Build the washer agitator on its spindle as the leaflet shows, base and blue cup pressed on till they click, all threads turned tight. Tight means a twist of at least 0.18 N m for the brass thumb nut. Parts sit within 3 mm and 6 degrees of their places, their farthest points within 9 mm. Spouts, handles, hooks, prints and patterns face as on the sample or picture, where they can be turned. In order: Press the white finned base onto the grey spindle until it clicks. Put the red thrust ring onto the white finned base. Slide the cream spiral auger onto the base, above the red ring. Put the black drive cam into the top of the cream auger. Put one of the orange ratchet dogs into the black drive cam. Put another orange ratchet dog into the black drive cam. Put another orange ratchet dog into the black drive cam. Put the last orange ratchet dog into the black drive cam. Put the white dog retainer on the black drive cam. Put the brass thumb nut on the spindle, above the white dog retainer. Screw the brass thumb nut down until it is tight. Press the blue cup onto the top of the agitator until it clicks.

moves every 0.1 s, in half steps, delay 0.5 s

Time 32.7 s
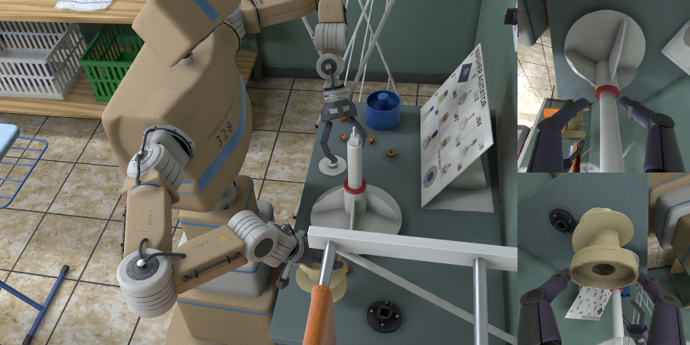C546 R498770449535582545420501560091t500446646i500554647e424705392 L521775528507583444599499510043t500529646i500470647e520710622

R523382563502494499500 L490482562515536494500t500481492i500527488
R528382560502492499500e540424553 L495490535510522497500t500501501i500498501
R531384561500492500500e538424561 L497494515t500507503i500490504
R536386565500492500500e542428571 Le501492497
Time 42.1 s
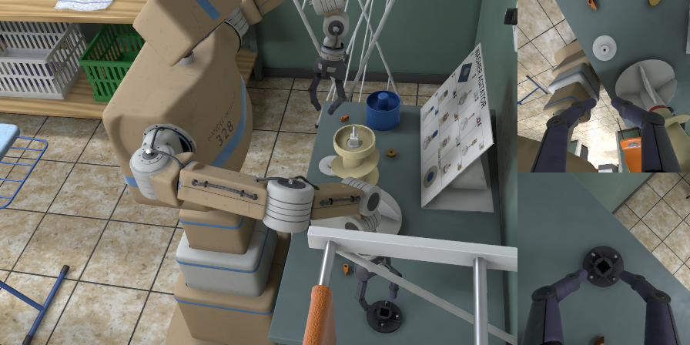C546 R534814439517594470413500450048t500467646i500532646e485716437 L512768566481595474582500443021t500519646i500481647e511697636

R500520493
R501514495t500505500i500495500
R500508496
R498504497t500505500i500495500
R497500499t500505500i500495500
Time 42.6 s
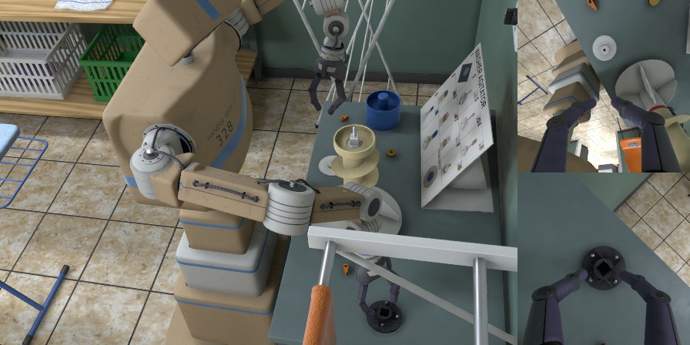C546 R534818438517594470413500451048t500467646i500532646e485720437 L512768566481595474582500443021t500519646i500481647e511697636

R497498499t500505500i500495500
Rt500505500i500495500
Rt500503499i500495499
Rt500511496i500483494
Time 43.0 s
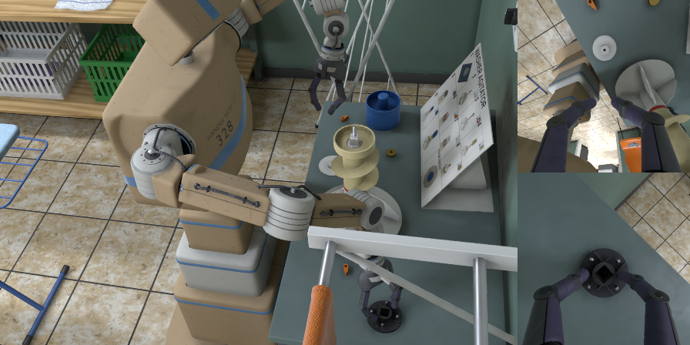C546 R535822437517594470413500451041t500471646i500529647e485723438 L512768566481595474582500443021t500519646i500481647e511697636

Rt500519492i500472488
R497494499500498500500t500521491i500469486 L498500501501498497500
R497474502500496500500t500521492i500469487 L505514509506490494500e501496497
R497448506500492500500 L511534519514480492500e504494491
R500420528500480500500 L519558533523468489500e511502480
